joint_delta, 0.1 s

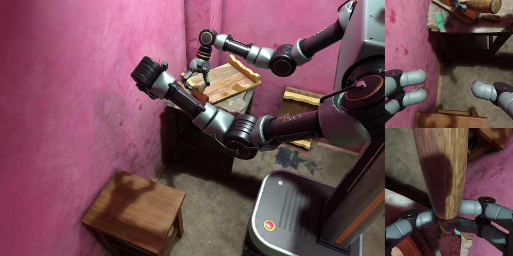R joints 35 3 65 28 -92 -33, 628 -158 653, 13 44 -89, 80 48 36, 15, tips 0 -18 128, 12 15 129, -12 13 130. L joints 42 -6 77 29 -103 14, 638 66 792, 17 -55 -82, -98 -5 -17, 48, tips 0 33 129, 12 -32 130, -12 -32 130. Torso joints 531. Camera 227 703 1421, 29 -62 -73, -91 -41 -2

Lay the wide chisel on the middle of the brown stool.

R526469457527526587485t500517490i500486493m500486493 L500500500500500500501t500500500i500499500m500499500
